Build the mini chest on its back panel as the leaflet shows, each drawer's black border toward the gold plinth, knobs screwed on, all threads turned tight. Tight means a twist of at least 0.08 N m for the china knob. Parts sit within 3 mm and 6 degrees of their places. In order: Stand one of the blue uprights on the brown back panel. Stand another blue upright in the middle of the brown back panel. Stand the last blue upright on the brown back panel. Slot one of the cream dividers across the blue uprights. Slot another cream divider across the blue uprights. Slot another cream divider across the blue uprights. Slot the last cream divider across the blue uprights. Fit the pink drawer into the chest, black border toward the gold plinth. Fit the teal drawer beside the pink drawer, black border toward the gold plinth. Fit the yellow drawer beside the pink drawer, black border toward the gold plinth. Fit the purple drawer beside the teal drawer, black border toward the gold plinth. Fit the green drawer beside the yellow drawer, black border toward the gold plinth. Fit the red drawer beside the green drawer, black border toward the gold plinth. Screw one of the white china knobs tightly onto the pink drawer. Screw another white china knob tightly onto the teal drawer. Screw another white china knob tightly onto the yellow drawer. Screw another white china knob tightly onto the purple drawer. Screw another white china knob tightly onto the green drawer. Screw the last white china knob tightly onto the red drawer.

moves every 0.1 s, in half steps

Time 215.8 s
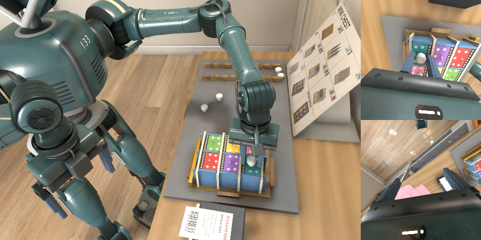C544 R442618327499600500560500580110e376576293 L531656367500600499403500524031e517587439

L500500500500382502500e498486496
L500498500500382502500
L500498500500382502500
L500500500500382500500
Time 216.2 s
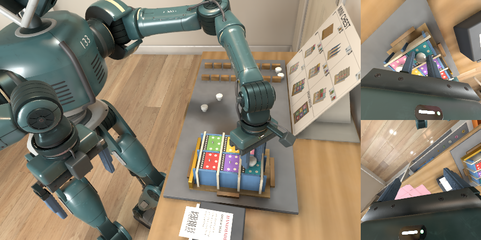C544 R442618327499600500560500580110e376575293 L531656367500600499420499440031e516585439

L500500500500382500500
L500500500498382502500
L500500500498382502500
L500500502500382502500e497488494
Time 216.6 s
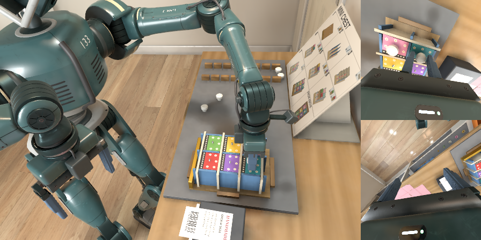C544 R442618327499600500560500580110e376575293 L531656367500600499497499400031e516583438

L500500500500382502500
L502498500500382502500
L500500500500382502500
L500500500500408502485
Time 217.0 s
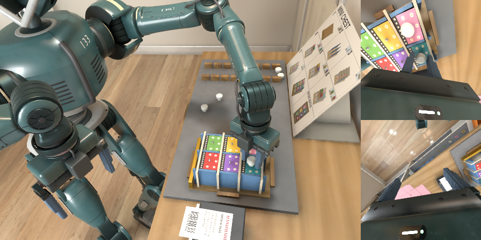C544 R442618327499600500560500580110e376575293 L531656367500600500576500435031e515581437

L500500500500456500500
hold
hold
hold
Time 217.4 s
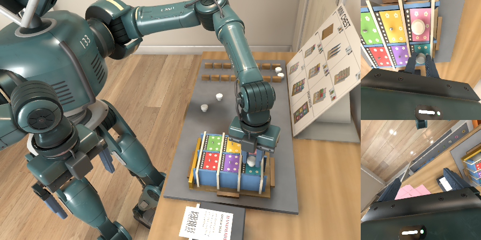C544 R442618327499600500560500580110e376575293 L531656367500600500587500451024e515581437

hold
L500500500500526500490
L500500500500574500500
L500500500500606498500e502506504
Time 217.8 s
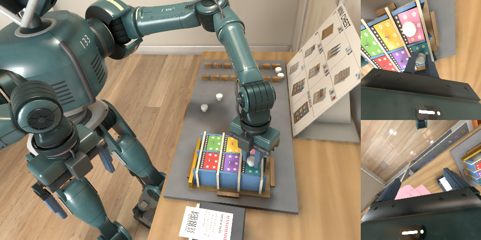C544 R442618327499600500560500580110e376575293 L531656367500600500564500423023e515581437

L500500500500616498500
L500500500500618498500
L500502500500618498500
L500500500500618498500
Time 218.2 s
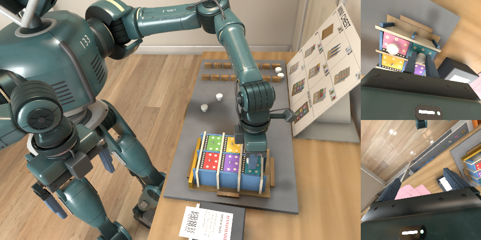C544 R442618327499600500560500580110e376575293 L531656367500600499481499402023e516584438

L500500500500618498500
L500502500500618498500e502506500
L500502500500618498500
L500502500500618498500
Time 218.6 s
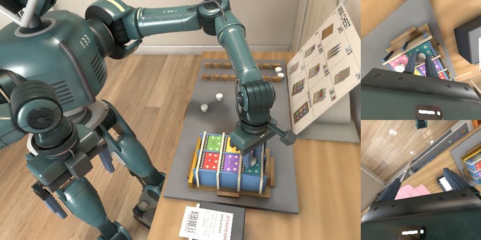C544 R442618327499600500560500580110e376575293 L531656367500600499412499453023e516585439

L500502500500618498500
L500502500500618498500
L500502500500618498500
L500502500500618498500e500502502
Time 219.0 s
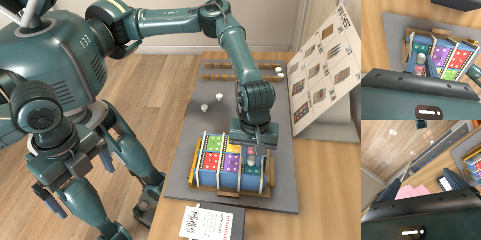C544 R442618327499600500560500580110e376575293 L531656367500600499408500539023e517587439

L502502498500618498500
L500502498500618498500
L500502498500618498500
L500502498498620498500
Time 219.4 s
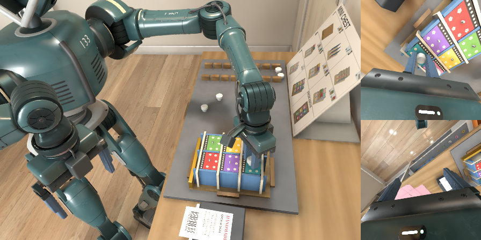C544 R442618327499600500560500580110e376575293 L531656367500600500472500596023e517588439

L500502498498620500500
L500502498500618500500
L500502498500618498500e500500498
L500502498498618498500
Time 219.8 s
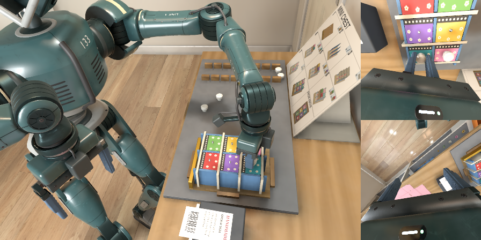C544 R442618327499600500560500580110e376576293 L531656367500600500558499582023e517589439

L500502498498618500500
L500502498498592500510
L498502498498544500508
hold
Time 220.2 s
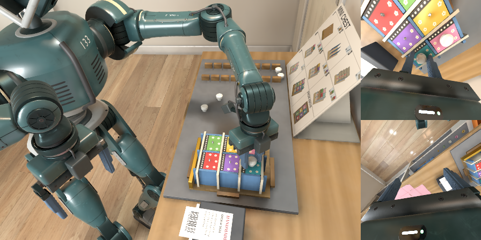C544 R442618327499600500560500580110e376576293 L531656367500600500591500541031e517590439

L500500500500500500500
L502500502500472500500
L502500500500426502500
L500500500500394502500
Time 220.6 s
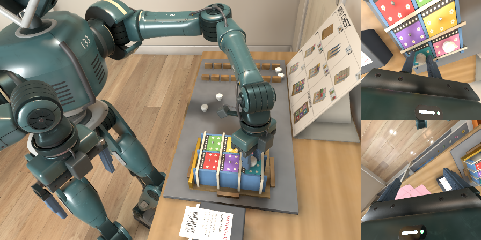C544 R442618327499600500560500580110e376576293 L531656367500600500570500571031e517590439

L498500500500384502500e500492498
L500500500500382502500
L500500500498382502500
L500500500500382500500
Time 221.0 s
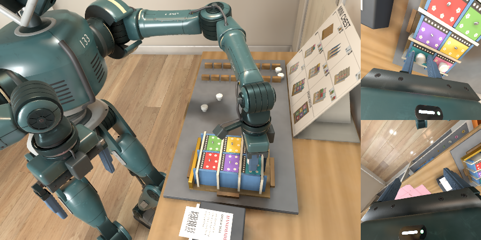C544 R442618327499600500560500580110e376575293 L531657367499600499490501599031e517589439

L500498500500382502500e498486500
L500500500498382502500
L500500500500382500500
L500500500500382502500
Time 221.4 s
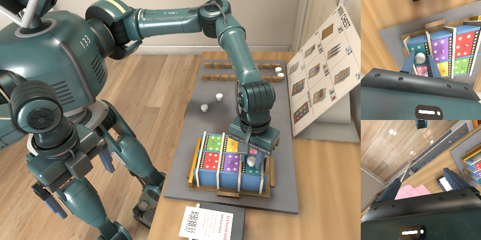C544 R442618327499600500560500580110e376576293 L531656367500600499416500554031e517587439

L500500500498382502500
L502500500500382502500
L502498500500382502500
L500498500500382500500
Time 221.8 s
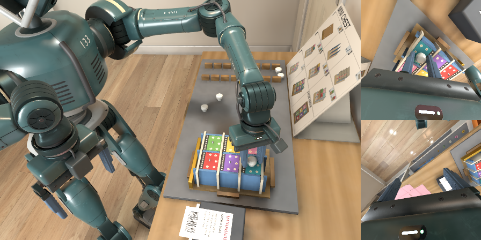C544 R442618327499600500560500580110e376575293 L531656367500600499405500469031e517586439

L498500500500382502500e498488498
L500502500500382502500
L502500500500382500500
L500500500498382502500
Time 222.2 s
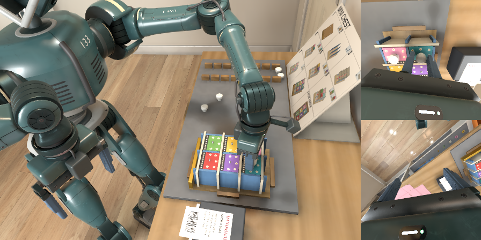C544 R442618327499600500560500580110e376576293 L531656367500600499454500411031e516584438

L500500500498382502500
L500500502500382502500
L500500500500382502500e495482493
L500500500500382502500
